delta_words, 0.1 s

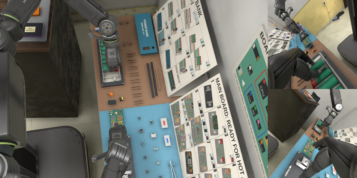R -58 1205 312, 0 100 0, -7 0 100, 81, tips 13 -10 103, 18 89 104, 3 90 105, -11 90 102, -24 88 86. L -84 1243 644, 0 100 0, -14 0 99, 6, tips 13 -26 104, 13 -51 105, 6 -38 52, -9 -36 47, -18 -35 42. Base. Camera 2140, 1 92 40, 100 -1 0

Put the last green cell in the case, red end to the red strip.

Ri500500500 L right 1 near 2 cw 1 close 6t502485495i502513495m500501501r500500500l500500500 B500500500
